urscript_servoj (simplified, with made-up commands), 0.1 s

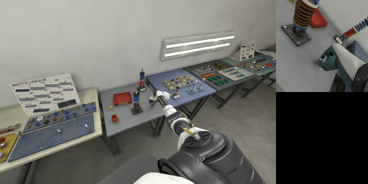R joints 27 32 48 53 -49 -41, 506 -497 48, 0 1 -100, 99 16 0, 0, tips 16 37 124, 16 56 126, 7 44 66, -10 42 58, -21 41 53. Torso joints 438. Base. Head -32 43. Camera 63 -50 807, 62 -39 -68, -53 -85 0
servoj([0.4632, 0.5547, 0.8291, 0.9177, -0.8553, -0.7206])
rq_move(255)
set_thumb([0.016, 0.037, 0.124])
set_index([0.016, 0.056, 0.126])
set_middle([0.007, 0.044, 0.066])
set_ring([-0.010, 0.042, 0.058])
set_little([-0.021, 0.041, 0.053])
set_torso([0.438])
set_base([0.000, 0.000, 0.0000])
set_head([-0.5601, 0.7492])

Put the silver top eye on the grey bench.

servoj([0.4857, 0.5469, 0.7820, 0.9260, -0.8404, -0.7534])
set_thumb([0.017, 0.042, 0.123])
set_index([0.017, 0.052, 0.124])
set_ring([-0.010, 0.041, 0.059])
set_base([0.000, 0.000, 0.0001])
set_head([-0.5583, 0.7493])
